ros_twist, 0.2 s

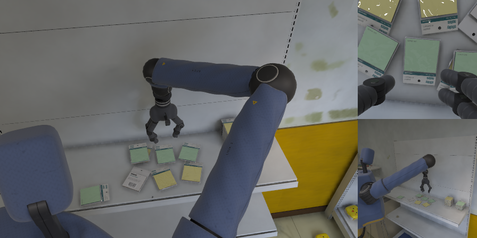R 733 62 115, 1 -1 -100, -53 85 -1, 63, tips 0 -44 176, 15 42 178, -15 42 178. Base. Camera -138 -337 1082, 69 27 -67, 35 -94 -1

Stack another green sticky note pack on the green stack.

twist: {linear: {x: -0.133, y: 0.199, z: -0.038}, angular: {x: 0.01, y: 0.00, z: 0.07}}
gripper: {position: 0.063}
thumb: {thumb_x: 0.000, thumb_y: 0.000, thumb_z: 0.000}
index: {index_x: 0.000, index_y: 0.000, index_z: 0.000}
middle: {middle_x: 0.000, middle_y: 0.000, middle_z: 0.000}
cmd_vel: {linear: {x: 0.000, y: 0.000}, angular: {z: 0.00}}
